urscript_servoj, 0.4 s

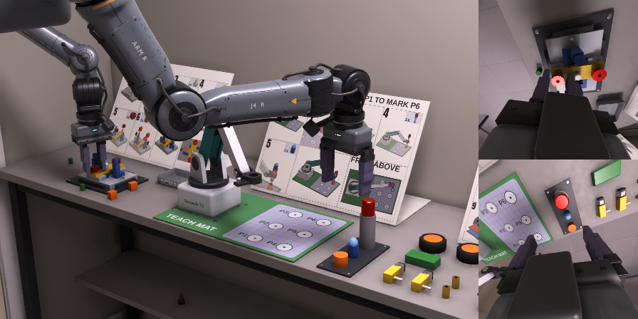R joints 21 6 16 74 -5 -96 -12, 537 -385 163, 0 0 -100, 0 -100 0, 94. L joints 37 56 -81 91 -52 -27 -165, 345 346 55, 0 0 -100, 99 -14 0, 33. Torso joints 608. Base. Camera -559 -1399 732, 59 74 -33, 77 -63 -3
servoj([0.3666, 0.0986, 0.2743, 1.2912, -0.0866, -1.6706, -0.2046]) # right
rq_move(0) # right
servoj([0.6532, 0.9804, -1.4160, 1.5860, -0.9081, -0.4713, -2.8828]) # left
rq_move(165) # left
set_torso([0.608])
set_base([0.000, 0.000, 0.0000])

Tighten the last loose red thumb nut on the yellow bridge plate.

servoj([0.6126, 0.9746, -1.3563, 1.5833, -0.9276, -0.4878, -2.5949]) # left
rq_move(173) # left
set_base([0.000, 0.000, 0.0003])
